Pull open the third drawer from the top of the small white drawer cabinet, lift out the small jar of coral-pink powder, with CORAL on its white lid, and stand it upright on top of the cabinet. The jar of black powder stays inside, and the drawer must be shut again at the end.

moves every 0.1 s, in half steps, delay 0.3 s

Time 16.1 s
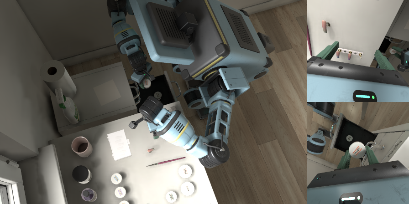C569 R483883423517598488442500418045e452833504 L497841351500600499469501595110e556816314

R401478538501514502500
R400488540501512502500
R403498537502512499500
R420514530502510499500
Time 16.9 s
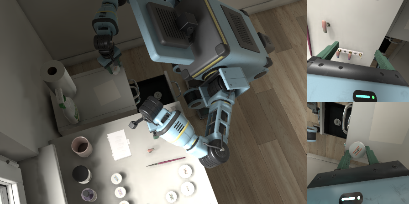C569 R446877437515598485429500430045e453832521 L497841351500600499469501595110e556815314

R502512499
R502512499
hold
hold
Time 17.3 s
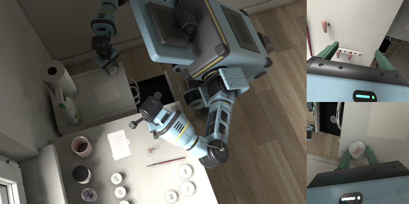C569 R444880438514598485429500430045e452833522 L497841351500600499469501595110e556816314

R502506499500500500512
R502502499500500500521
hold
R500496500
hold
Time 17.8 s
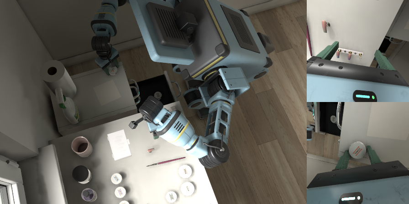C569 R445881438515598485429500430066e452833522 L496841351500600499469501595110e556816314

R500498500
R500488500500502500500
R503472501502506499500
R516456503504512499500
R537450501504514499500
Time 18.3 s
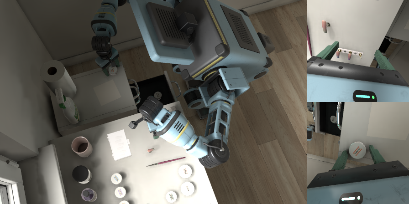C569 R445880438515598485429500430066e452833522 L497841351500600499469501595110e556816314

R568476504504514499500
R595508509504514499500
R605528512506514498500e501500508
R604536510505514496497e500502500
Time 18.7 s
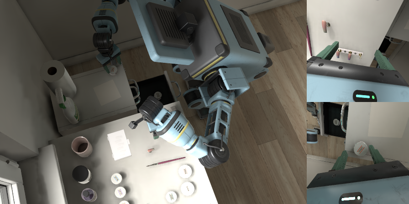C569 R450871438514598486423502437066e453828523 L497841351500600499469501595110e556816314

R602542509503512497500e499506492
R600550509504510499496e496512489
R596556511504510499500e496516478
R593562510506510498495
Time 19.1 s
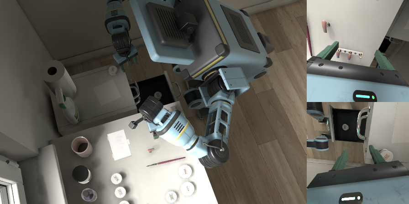C569 R470876440513598488417505444063e453828523 L497841351500600499469501595110e556816314

R589566509506510498500
R585570511506510498496
R583572511504510499500
R583572509504508499496e505544438
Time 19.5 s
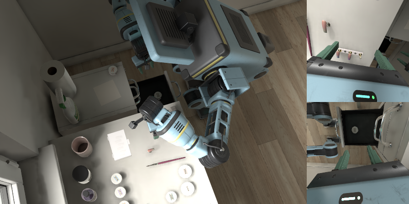C569 R494891443513599491413507452054e452834516 L497841351500600499469501595110e556815314

R583572509504508499500
R581574510504510500500
R581574510504508500500
R580574508504508499500
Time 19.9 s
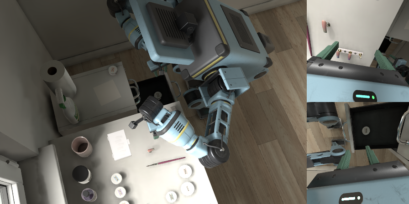C569 R512907445512599494409509459046e453844502 L497841351500600499469501595110e556816314

R580574508504508499500e536576442
R576574508504508499497e542574446
R567576507502508499497e543574460
R553578505502506499500e541568474
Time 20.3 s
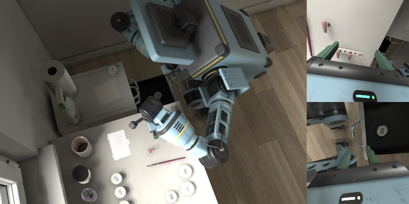C569 R530924447512599496407510465046e459861488 L497841351500600499469501595110e556815314

R536574504e533554490
R520568501e523542500
R511550500
R504530500
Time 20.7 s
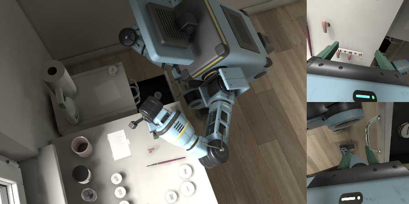C569 R543941448512599498405511470043e468876482 L497841351500600499469501595110e556816314

R502514499
hold
hold
hold
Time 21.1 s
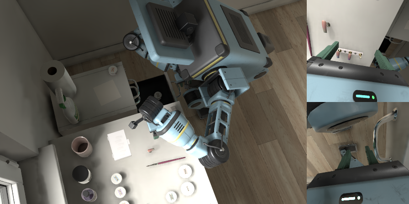C569 R545950448512599498405511470043e470880482 L497841351500600499469501595110e556816314

R485502495498500505500
R466504489496500512500
R440508482493502520500
R415510472492502529503e485470495
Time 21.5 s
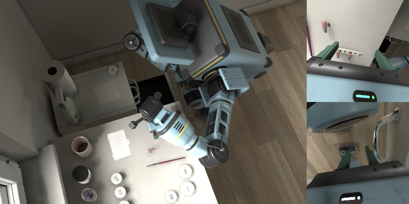C569 R544951447510599497405509469043e470880482 L497841351500600499469501595110e556816314

R398514468489502534500e485464493
R395514465488500537500e487468494
R393514466488500537500e490474495
R395512465488500537500e492480495
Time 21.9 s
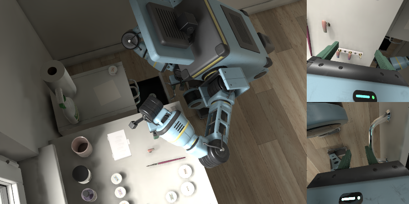C569 R528953443492599491405489470042e467874482 L497841351500600499469501595110e556816314

R395512465490500536500e493484494
R397510466490500536500e495486493
R400508467489500534500e498488494
R405508470490500530500e499490496
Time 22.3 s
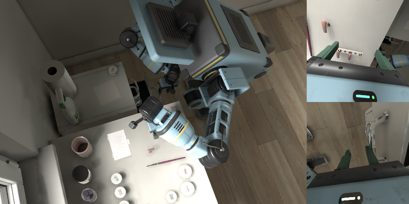C569 R505955435465592483412461472045e465870481 L497841351500600499469501595110e556816314

R422506476493500520500e497490499
R444502481496500512500
R461500487
R470500490
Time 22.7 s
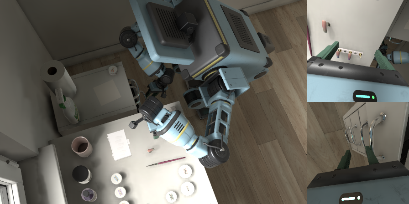C569 R485957429446581476423442475045e465867480 L497841351500600499469501595110e556816314

R481500494
R490500497
R492500497
hold
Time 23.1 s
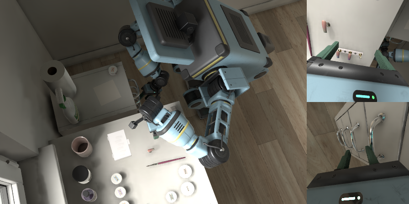C569 R478957427445580476424440475044e464865481 L497841351500600499469501595110e556816314

hold
R505498502
R522494509500502500512
R552482519
R572468526500500500531e509504484
R575452527e509498479
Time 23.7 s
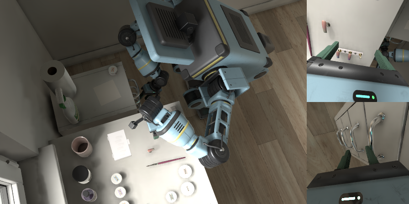C569 R480956427444580476424440476049e464866481 L496841351500600499469501595110e556816314

R566444526500500500518e506494483
R548454518
R528472511
R513488506
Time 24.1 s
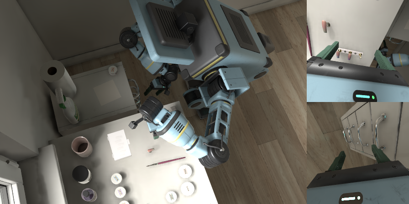C569 R495946433445580476424440476088e465866477 L497841351500600499469501595110e556816314

hold
R500500500
hold
hold
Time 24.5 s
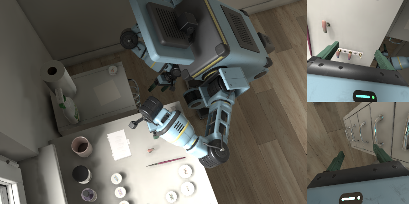C569 R499943435445580476424440476088e466866476 L497841351500600499469501595110e556816314

hold
hold
hold
hold
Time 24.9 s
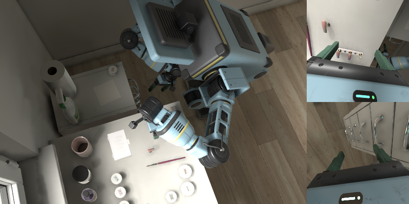C569 R499943435445580476424440476088e466866476 L497841351500600499469501595110e556816314

hold
hold
hold
hold
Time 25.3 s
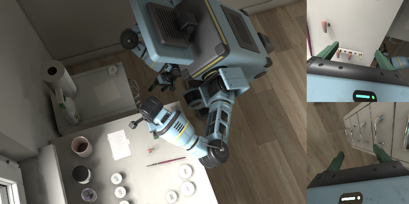C569 R499943435445580476424440476088e466866476 L497841351500600499469501595110e556816314

done
